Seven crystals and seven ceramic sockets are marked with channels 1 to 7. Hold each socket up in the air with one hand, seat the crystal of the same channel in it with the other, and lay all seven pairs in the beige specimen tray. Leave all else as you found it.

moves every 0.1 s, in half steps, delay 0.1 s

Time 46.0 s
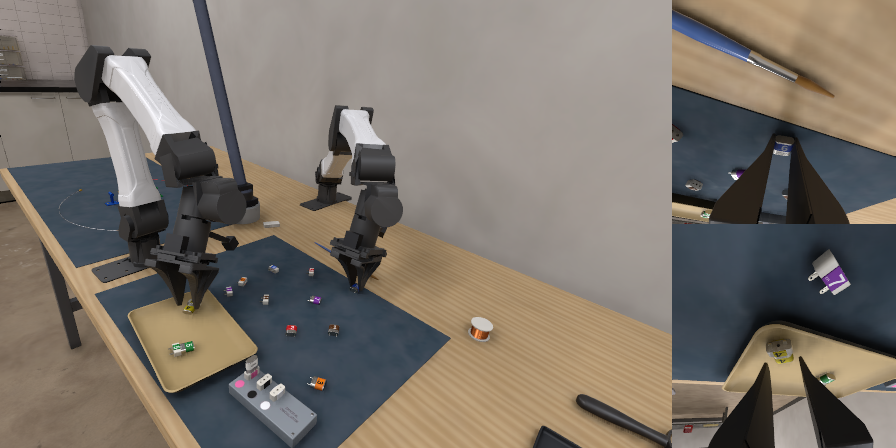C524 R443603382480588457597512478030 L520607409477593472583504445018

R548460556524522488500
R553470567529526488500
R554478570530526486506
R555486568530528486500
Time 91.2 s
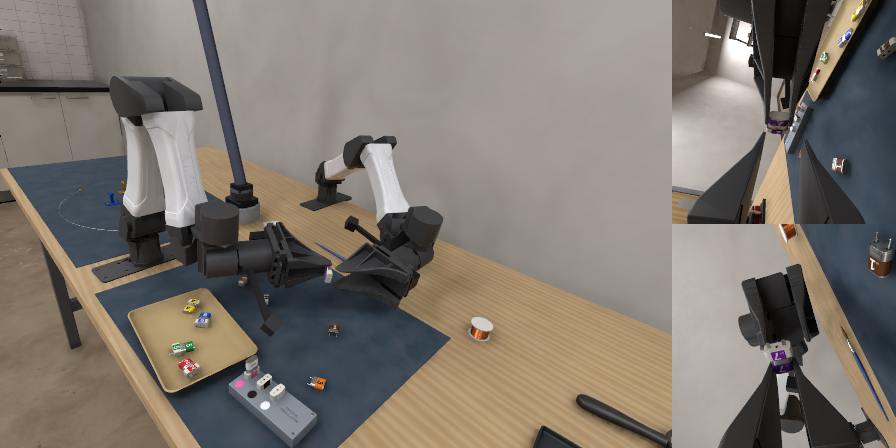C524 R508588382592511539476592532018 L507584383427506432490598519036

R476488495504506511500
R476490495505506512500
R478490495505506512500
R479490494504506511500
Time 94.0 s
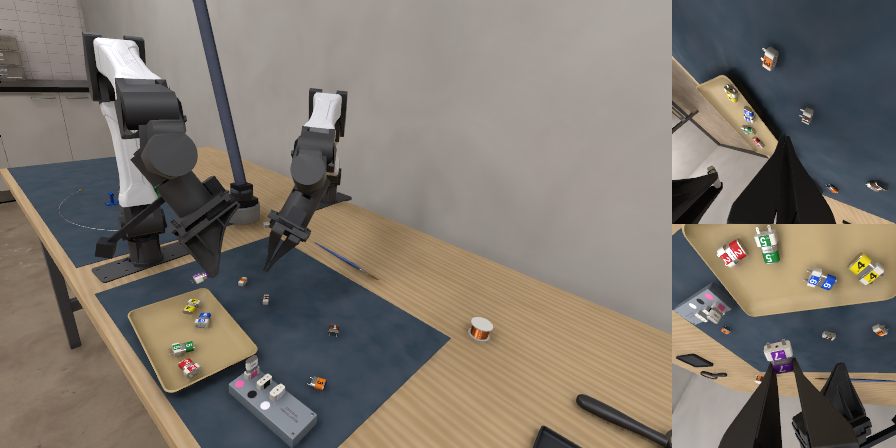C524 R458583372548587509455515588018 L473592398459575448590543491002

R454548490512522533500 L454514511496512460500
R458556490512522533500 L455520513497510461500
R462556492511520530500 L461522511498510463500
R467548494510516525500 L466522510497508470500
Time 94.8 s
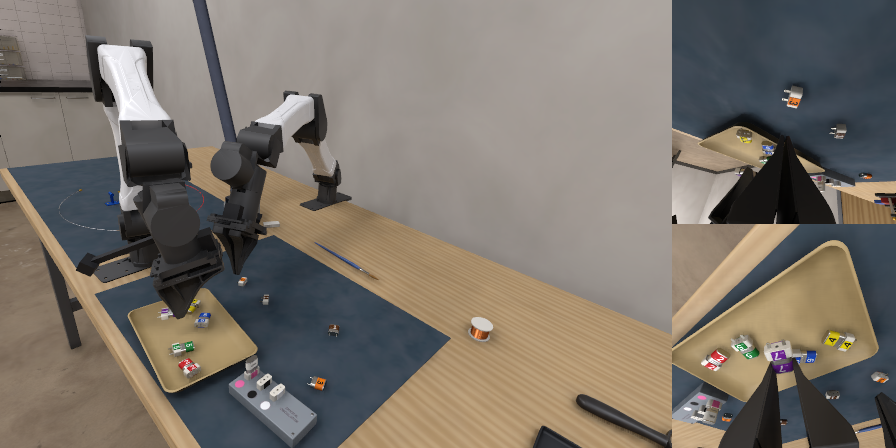C524 R445599370521597515472492596018 L460597401484584448598506480002

hold
hold
R497518496499500502500
R494532495498500504500
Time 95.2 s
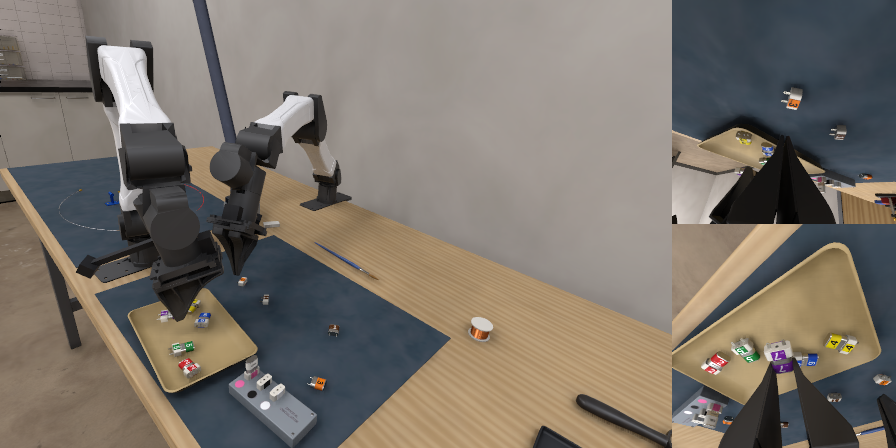C524 R445600370520597515472491596018 L459597401484584448598506480002

R494542495
R496540496
R497530496
R499520497499500502512
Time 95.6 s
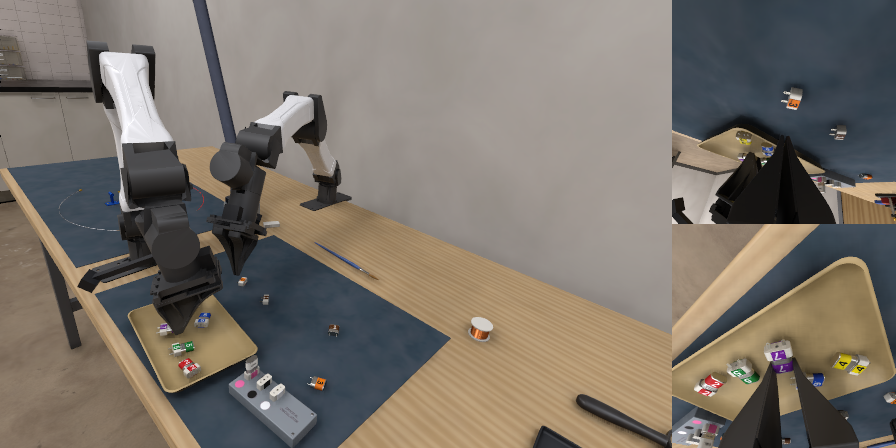C524 R444607369519597514473491596018 L459597401484584448598506480002

R499510497
hold
R495506506504500502500
R495504506
R495484506
R495462506
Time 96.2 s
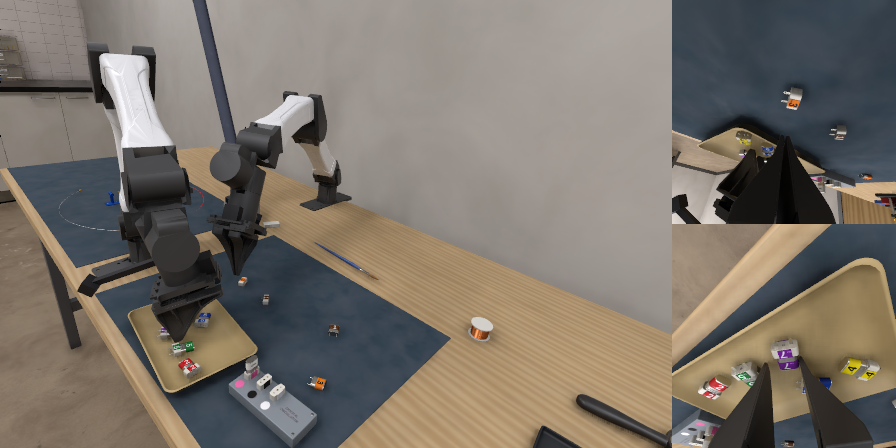C524 R444607368520597512473493596030 L459597401484584448598506480002

R496440504 L500502500
R497432501
R497444501 L503502499
R497462501
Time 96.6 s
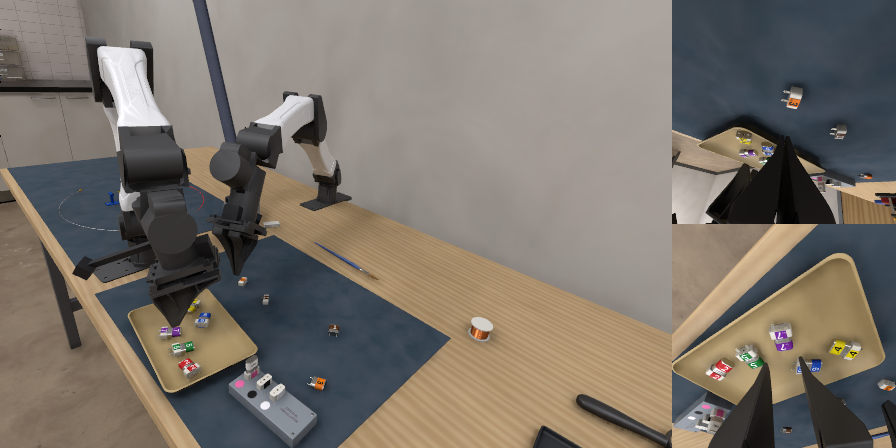C524 R444597369519597514473492596030 L459597401484584448598506480002

R497480501
R500490500
hold
hold
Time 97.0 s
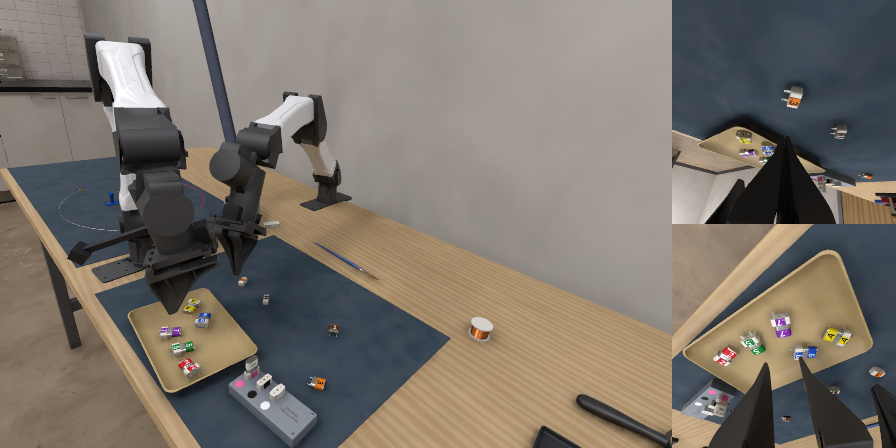C524 R444594369519597514473492596030 L459597401484584448598506480002

L504518502504500496500
L504534504507502495500
L504542504507502495500
L501540503
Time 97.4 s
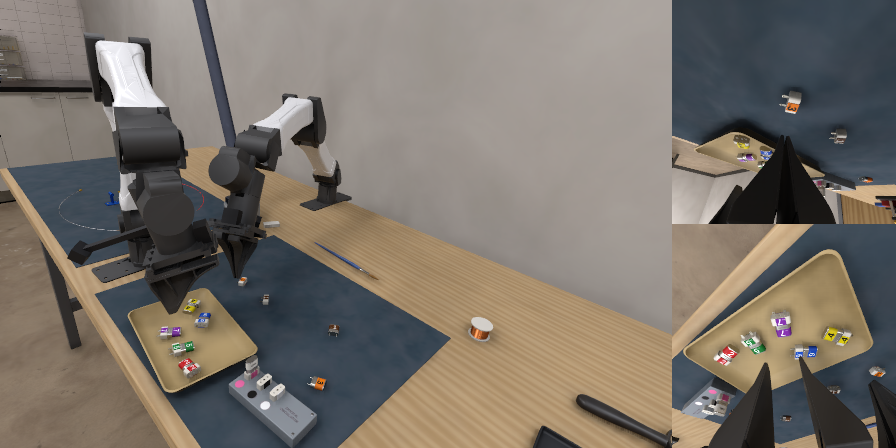C524 R444594369519597514473492596030 L459600401485585450598505479002

L503532499504500497500
L503520499
L502510505
L504504515498498499500
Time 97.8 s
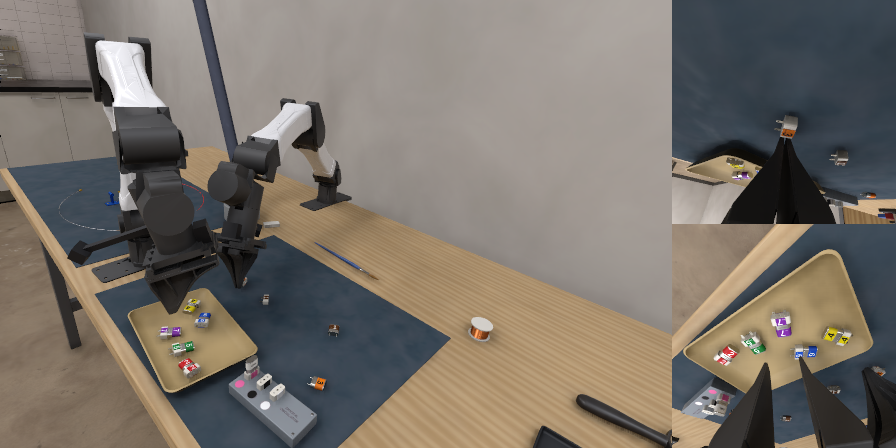C524 R444594369519597514473492596030 L459605402486587452598505479002

L508502529
L511504541
L511504541
L507504535
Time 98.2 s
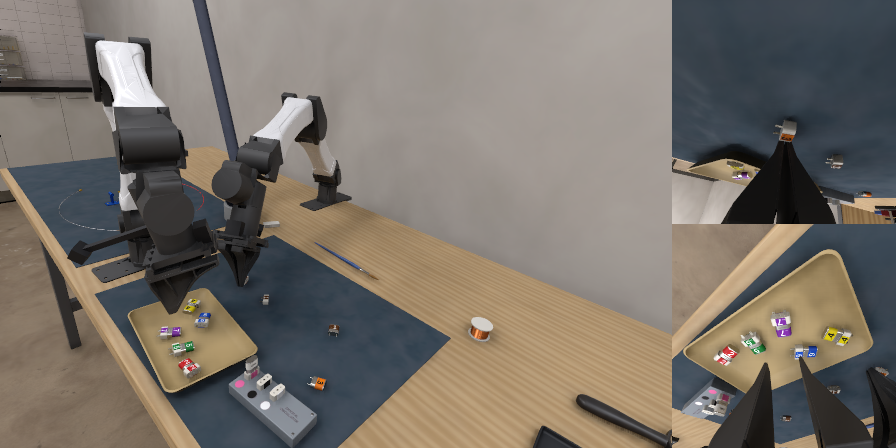C524 R444594369519597514473492596030 L460605405486585450598505480002

L506504523
R503496499500500500503 L504500515
R520490492498506499500 L504484513505504498500
R539484484497512496500 L507466517506510496500
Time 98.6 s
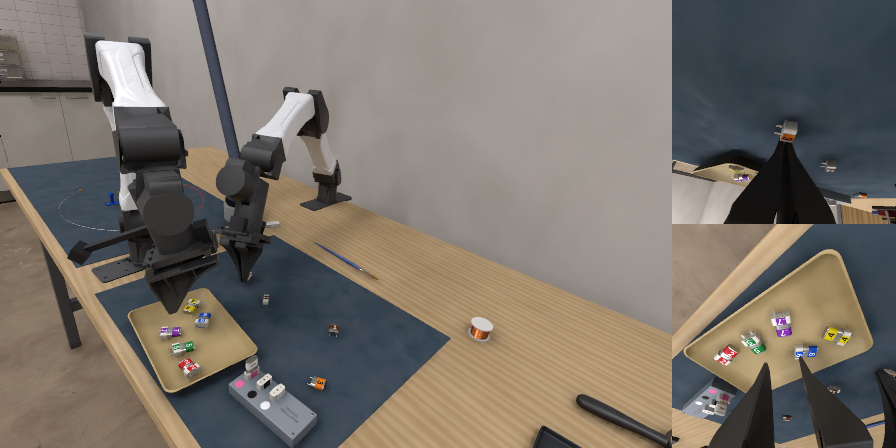C524 R444593369519597514473492596031 L461605408486585450598504480002

R565478474496518496500 L511456519505520494500
R583474468496522496500 L514456521505530491500
R595476463495526493500 L516466522505536489500
R596482461495528493500 L519474521505538491534
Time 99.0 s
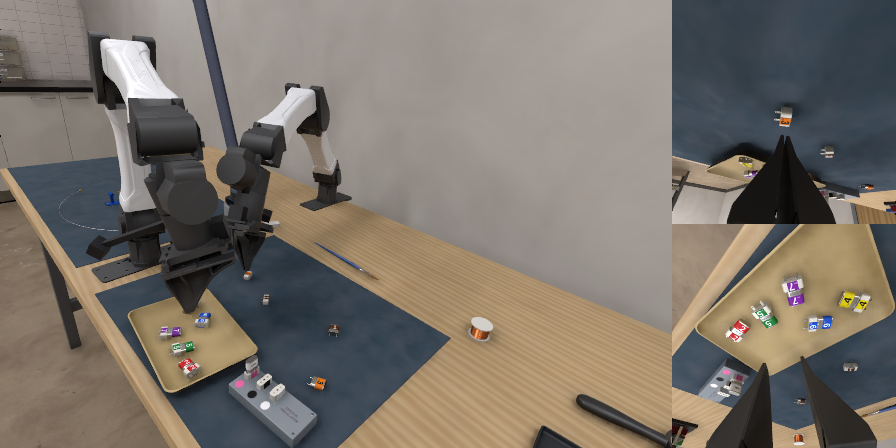C524 R456589364523597509484495599033 L463598412483588456594501466002

R593490462492528494500 L519480521505540491500
R586498463492526494500 L519480521504540493500
R581506465494524495500 L519484521504542493500
R579512468494522495500 L520486519503542495500
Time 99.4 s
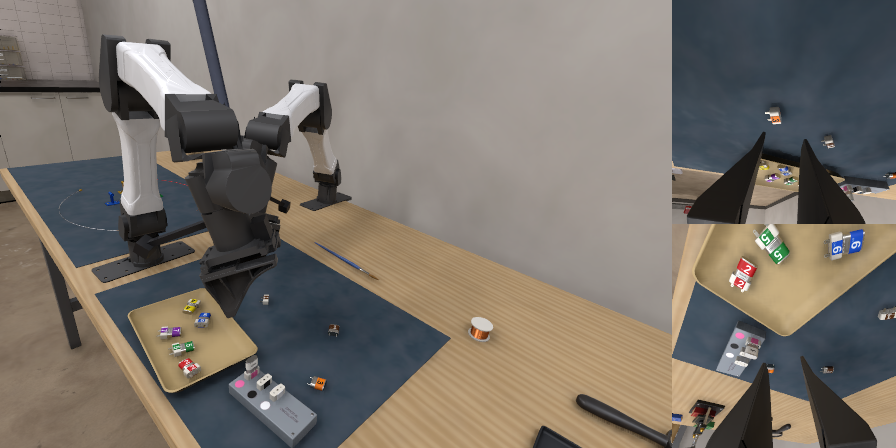C524 R471587358527596502499498600033 L466595415479590462584497446036

R573518470494520495500 L520488519503542495500
R567520473494518495500 L517490520502540496500
R564522476496518496500 L514492521502540496500
R562524475496518496500 L512494520503542499500
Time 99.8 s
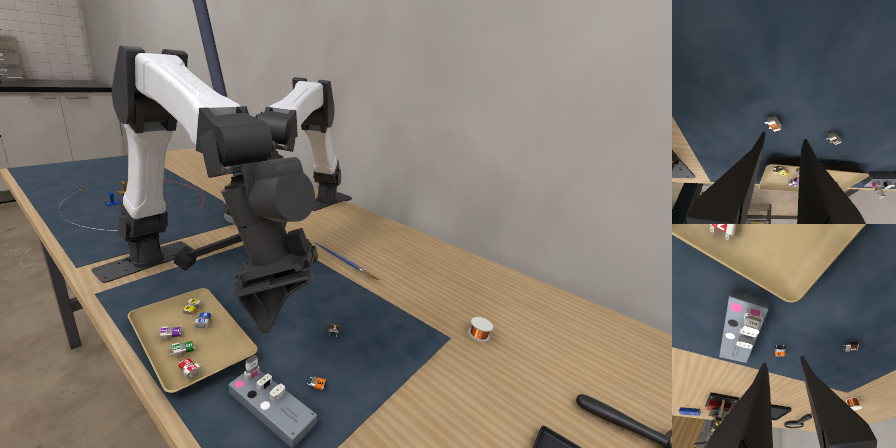C524 R486590352530595495513501599033 L470593419473592471565495424036

R557526475496516496500 L512496520503542499500
R553528475496514496500 L511496519500542500500
R550528476496514496500 L509498518499542502500
R547528479496512496500 L508500520498540504500
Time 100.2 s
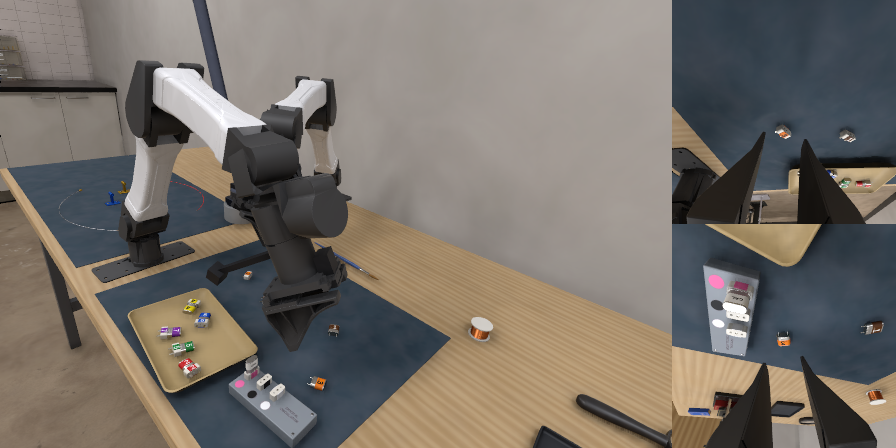C524 R496595348531595490523503597033 L472593422467592480542495409036

R540528482495510497500 L507498517498536504500
R531526487496508498500 L504498513498528504500
R523524489498508499500 L502500510498520504500
R518518491 L501500507499512502500
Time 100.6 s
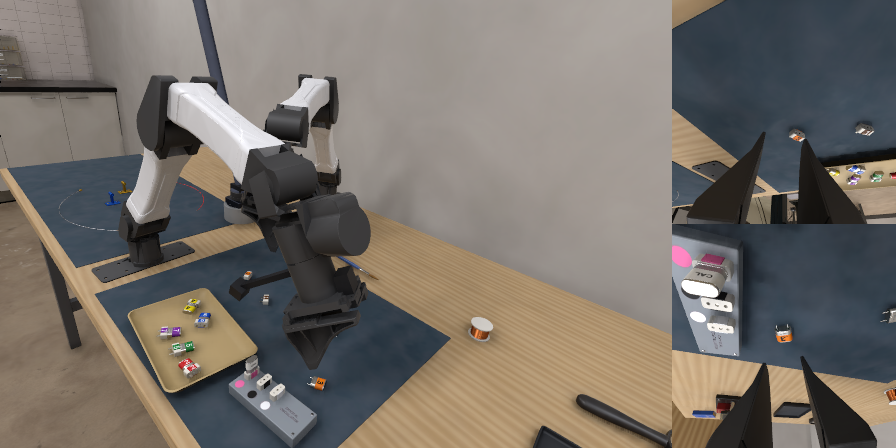C524 R502599346531594487528504596033 L474593425463592486523495403036

R512512495
L499498502499504502500
hold
hold
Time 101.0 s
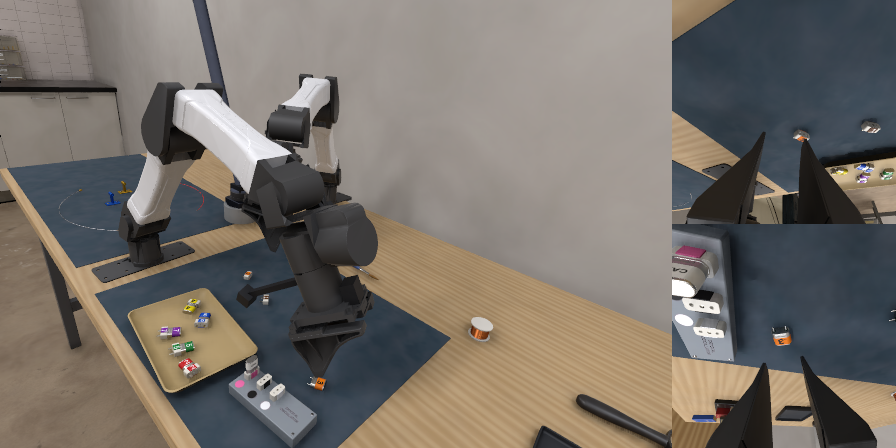C524 R504601345531594486530504595033 L474593425461591488518494402036

R503516495498502499500 L499496502
R504530493499502502500
R502540496
R499540497
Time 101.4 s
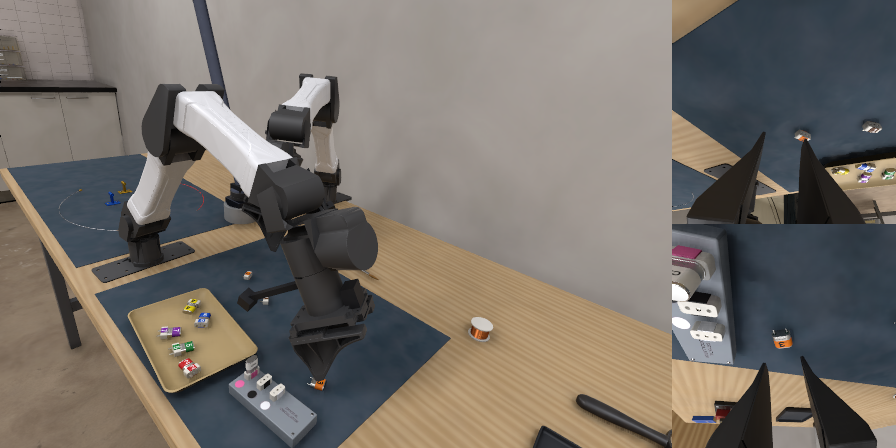C524 R504604345531594486530504595033 L474593426461591488518494402036

R498532499500502500500
R500520500
R500512500
hold
